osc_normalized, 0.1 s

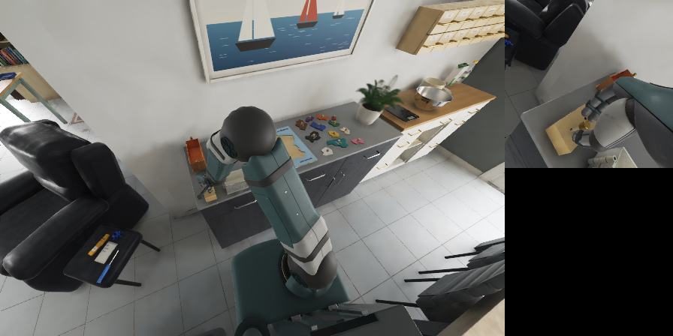R 487 286 96, 0 0 -100, 85 53 0, 26, tips 15 26 124, 21 67 125, 4 68 125. Base. Head -12 52. Camera 14 158 809, 61 -13 -78, -21 -98 0

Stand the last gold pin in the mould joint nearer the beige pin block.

[0.000, 0.000, 0.000, 0.000, 0.000, 0.000, 0.64, 0.000, 0.000, 0.000, 0.000, 0.000, 0.000, 0.000, 0.000, 0.000, 0.000, 0.000, 0.000, 0.000, 0.000]
